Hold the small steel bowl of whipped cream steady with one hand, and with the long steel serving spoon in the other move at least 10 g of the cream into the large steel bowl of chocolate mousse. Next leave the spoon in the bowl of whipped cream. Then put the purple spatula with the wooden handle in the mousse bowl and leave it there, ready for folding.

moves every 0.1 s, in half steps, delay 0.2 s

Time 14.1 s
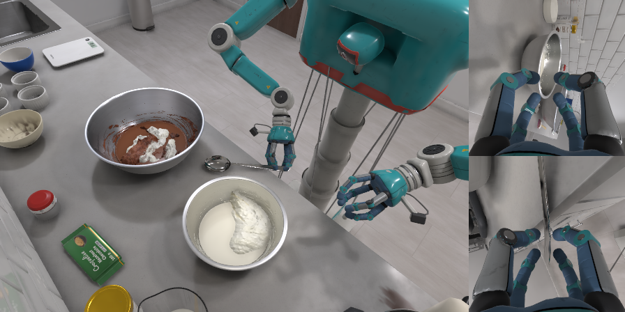C548 R547678402498564423566559547027t500480623i519500624m500521623r479500623e500622494 L571638344412538473495435424030t500521623i521500623m500479623r479500623e661566328

Rt500505500i495500500m500495500r505500500
Rt500505500i494500500m500494500r505500500
Rt500505500i494500500m500494500r505500500
Rt500505500i494500500m500494500r505500500
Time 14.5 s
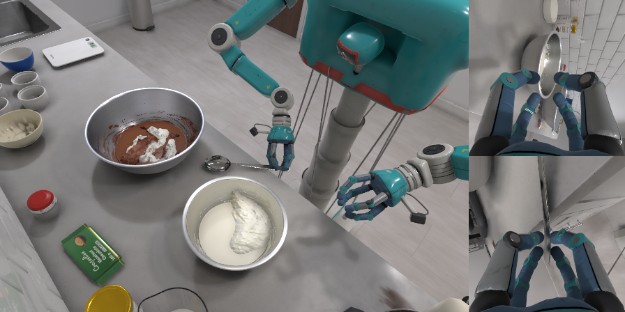C548 R547678402498564423566559547017t500486623i513500623m500516623r484500623e500622494 L571638344412538473495435425030t500521623i521500623m500479623r479500623e661566328

Rt500499500i499500499m500494500r506500500
Rm500498499r506500499
Rt500513492i480500487m500482488r517500489
Rt500525483i465500473m500469474r531500474
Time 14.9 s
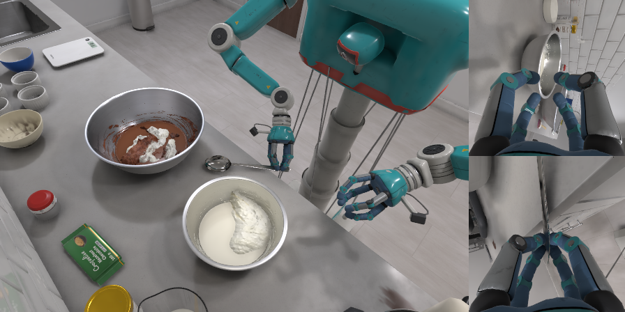C548 R547678402498564423566559547008t500489624i510500625m500510624r489500624e500622494 L571638344412538473495435425030t500521623i521500623m500479623r479500623e661566328

Rt500530476i459500459m500462460r538500459
Ri461500460m500463462r537500461
hold
Rm500464463
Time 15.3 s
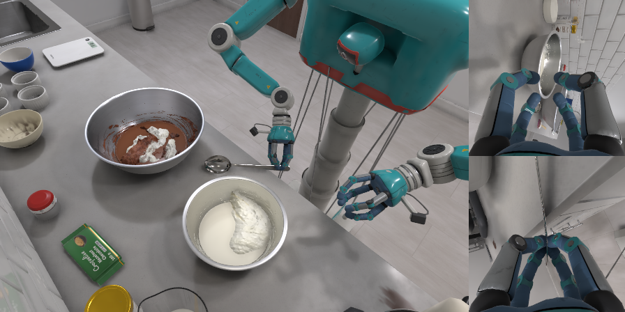C548 R547678402498564423566559547001t500492622i506500622m500507622r492500622e500622494 L571638344412538473495435425030t500521623i521500623m500479623r479500623e661566328

hold
R499496502
R499484502
R501466498
R504444488501502498500
R502428479504506493500r536500462
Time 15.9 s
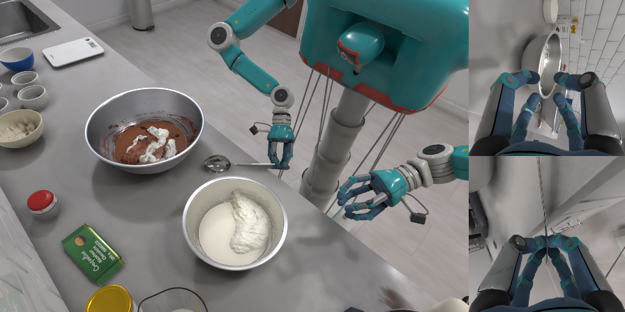C548 R547676403498564423566559547000t500493622i506500622m500506622r492500622e500622494 L571638344412538473495435425030t500521623i521500623m500479623r479500623e661566328

R502416465505508489500
R500408455507510486500
R501406449508512484500
R501406449508512484500
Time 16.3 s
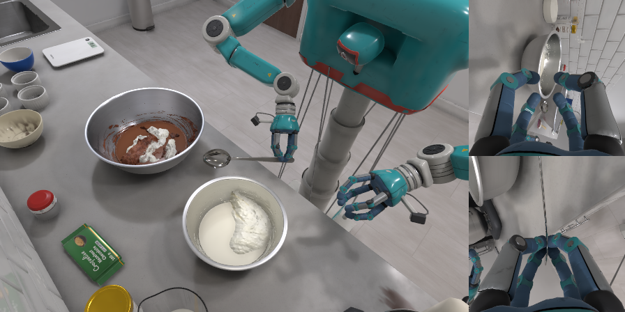C548 R547660397498567426572553546000t500493622i506500622m500506622r492500622e496615488 L571638344412538473495435425030t500521623i521500623m500479623r479500623e661566328

R501406449508512484500 L501498503
R501406449507514481500 L499498506500498500500
R501408449507512481500 L489502522500492500500
R500412451509510482500 L479508543500486500500
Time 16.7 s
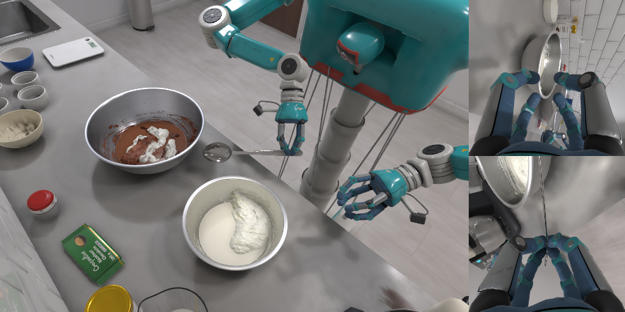C548 R547640385501572430582539541000t500493622i506500622m500506622r492500622e495602475 L571638344412538472496435425030t500521623i521500623m500479623r479500623e661566328

R499422453508506479500 L466514565500478500500
R500434455508500475500i461501459m499464464r536501462 L458520582500470500500e373578522
R502446456509494473500 L454522589500466500500e363590542
R502454459508490470500 L453520586500466500500e376592557
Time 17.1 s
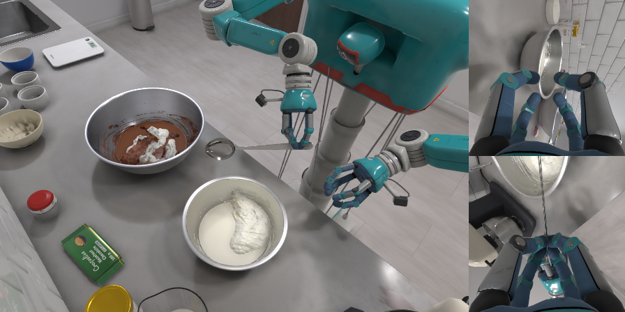C548 R547622374509575435590522538000t500493622i506500622m500506622r492500622e496591465 L565641354416538461506435424030t500521623i521500623m500479623r479500623e648573328

R505456458507488468500 L453520568500472500500e399578564
R505458458507488468500 L449520544500476500500
R503460457509490469500i461501459m499464465r536501462 L445518517499482502500
R504472455508490470500 L444518497499488502500
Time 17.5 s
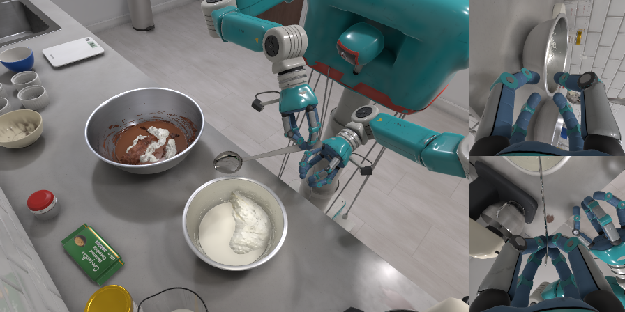C548 R548613364532575442589498546000t500493622i506500622m500506622r492500622e498587460 L554646370427538443523435428030t500521623i521500623m500479623r479500623e622592339

R508500453505492480500 L452516490500490500500
R510526453504496488500 L463512493500492500500
R510540458501498494500i461501458m499465465r536501462 L481504497
R508542466i461501458m499465465r536501462 L496498500500500500500
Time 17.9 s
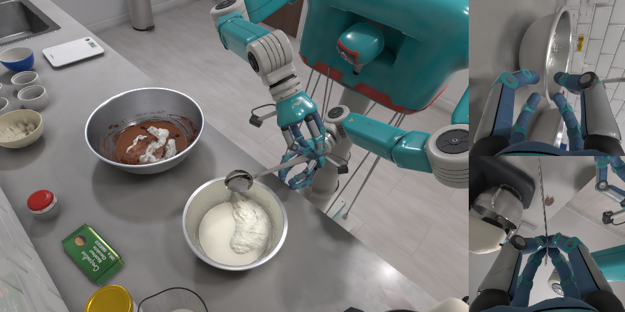C548 R549610354549570449583479551000t500493622i506500622m500506622r492500622e505587452 L543650369434537435530434431030t500521623i521500623m500479623r479500623e613598347

R506526483t499527477i461501458m499465465r536501462
Rt499527477i461501458m499465465r536501462
R501498503t499527477i461501458m499465465r536501463
Rt499527477i461501458m499465466r536501463
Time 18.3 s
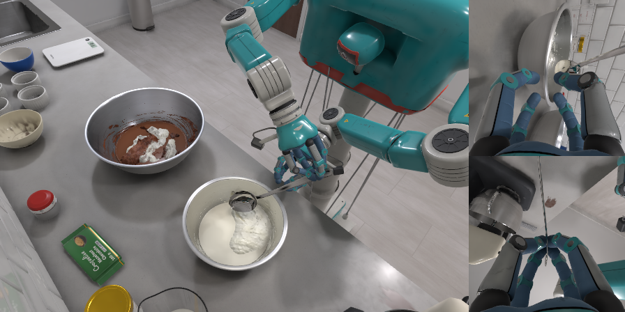C548 R551618348551569449583477551000t500493622i506500622m500506622r493500622e513590447 L541651369434537435531434431030t500521623i521500623m500479623r479500623e612599348

Rt499527477i461501458m499465466r536502463
Rt499527477i461501458m499465466r536502463
Rt499527477i461501458m499465466r536502463 L502498501
Rt499527477i461501458m499465466r536502463
Rt499527477i461501458m498465466r536502463 L504498500
Rt499527477i461501458m498465466r536502463
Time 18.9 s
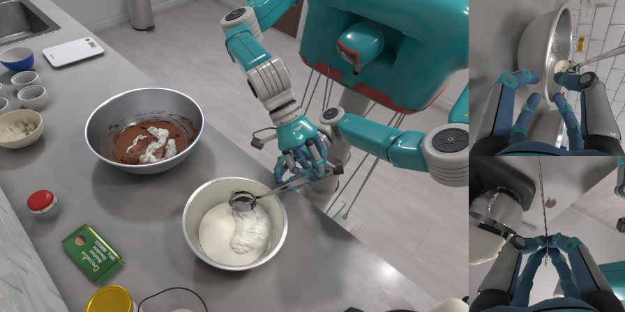C548 R551618348551569449583477551000t500493622i506500622m500506622r493500622e512590447 L541651369434537435531434431030t500521623i521500623m500479623r479500623e612599348

Rt499527477i461502458m498465466r536502463
Rt499527477i461502458m498465466r536502463
Rt499527477i461502458m498465466r536502463 L495500502
Rt499527477i461502458m498465466r536502463 L482506500
Ri461502457m498465466r536502462 L475510497
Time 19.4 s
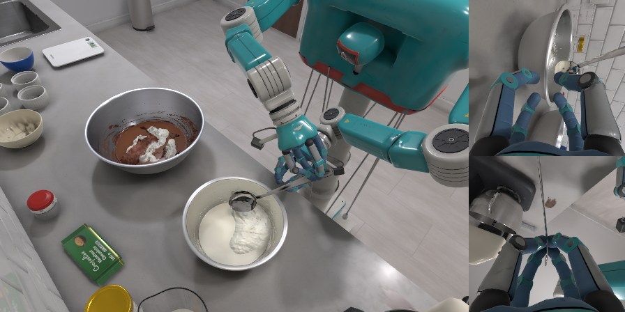C548 R551618348551569449583477551000t500493622i506500622m500506622r493500622e512590447 L542651369434537435531434431030t500521623i521500623m500479623r479500623e612599348

Ri461502457m498465466r536502462 L474510494
Ri461502457m498465466r536502462 L478508491
Ri461502457m498465466r536502462 L481506488
Ri461502457m498465466r536502462 L487504489t500496500i495500500m500505500r505500500
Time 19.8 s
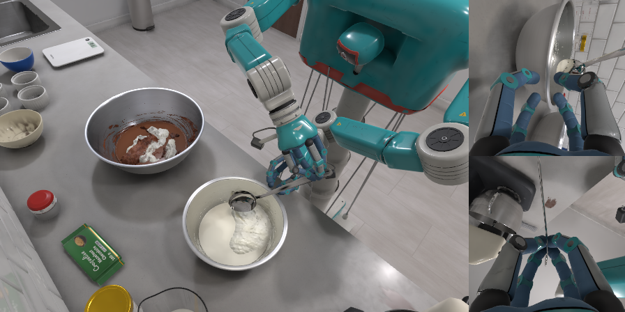C548 R551618348551569449583477551000t500493622i506500622m500506622r493500622e512590447 L536653368434537435531434431030t500521623i521500623m500479623r479500623e610600350

Ri461502457m498465466r536502462 L493502492
Ri461502457m498465466r536502462 L497500496t500495500i495500500m500505500r505500500
Ri461502457m498465466r536502462 Lt500495500i495500500m500505500r505500500
Ri461502457m498465466r536502462 Lt500496500i495500500m500505500r505500500
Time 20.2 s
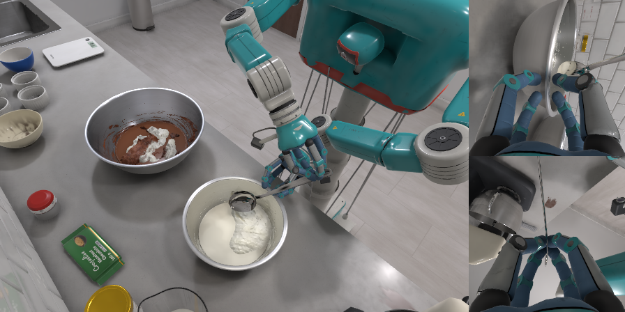C548 R551618348551569449583477551000t500493622i506500622m500506622r493500622e512590447 L533655365434537435531434431023t500518623i518500623m500482623r482500623e610600350

Rt499527477i461502457m498465467r536502462 Lt500495500i495500500m500505500r505500500
Rt499527477i461502457m498465467r536502462 Lt500501500i495500500m500505500r500500499
Rt499527477i461502457m498465467r536502462 Li495500500m500505500
Rt499527477i461502457m498465466r536502462 Li494500500m500506500
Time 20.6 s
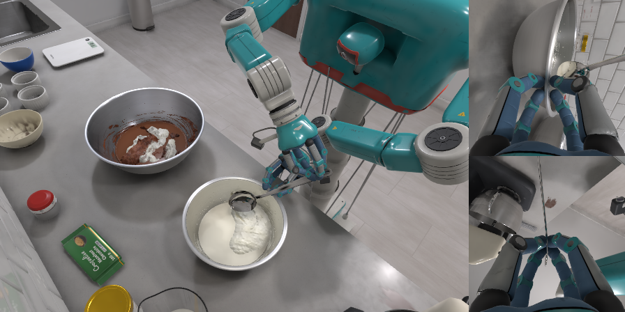C548 R551618348551569449583477551000t500493622i506500622m500506622r493500622e512590447 L533655365434537435531434431013t500514623i513500623m500487623r486500624e610600350

Rt499527477i461502457m498465466r537502462 Li494500500m500506500
Rt499527477i461502457m498465467r537502462 L500498500i499500499m500507499r499500500
Rt499527477i461502457m498465467r536502462 Lt500497499i495500497m500505497r503500499
Rt499527477i461502457m498465467r536502462 Lt500492496i489500493m500510493r510500495
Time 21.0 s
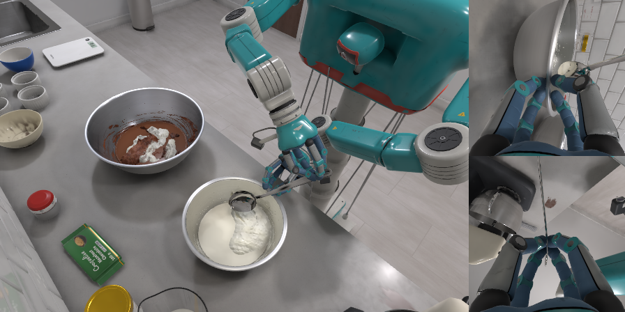C548 R551618348551569449583477551000t500493622i506500622m500506622r493500622e512590447 L533655365434537435531434431012t500516623i509500624m500491625r484500623e610601350

Rt499527477i461502457m498465467r537502462 Lt500488494i483500490m500515489r516500492
Rt499527477i461502457m498465467r537502462 Lt500489494i483500489m500516489r516500492
Rt499527477i461502457m498465467r537502462 Lt500494497i488500493m500512493r510500495
Rt499527477i461502457m498465467r537502462 Lt500495498r509500496
Rt499527477i461502457m498465467r536502462
Rt499527477i461502457m498465467r536502462
R500500500501504498500t499527477i461502457m498465467r537502462
R497506496498512495500t499527477i461502457m498465467r537502462 L502496501
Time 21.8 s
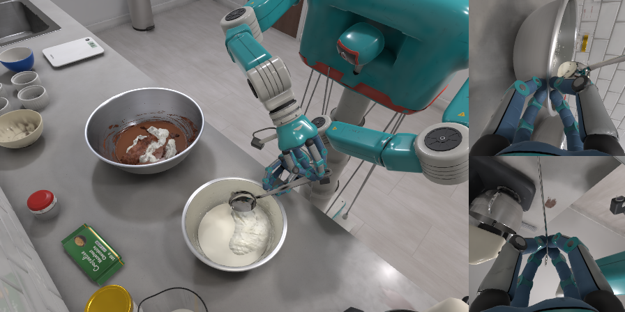C548 R551618348551569449583477551000t500493622i506500622m500506622r493500622e512590447 L533655365434537435531434431007t500513622i507500623m500493623r487500622e610601350

R496512496495520491500t499527477i461502457m498465467r537502462 L502494501
R496520496495524487500t499527477i461502457m498465468r537502462
R496530496495524487500t499527477i461502457m498465467r536502463
R500542496495520491500t499527477i461502457m498465467r536502463
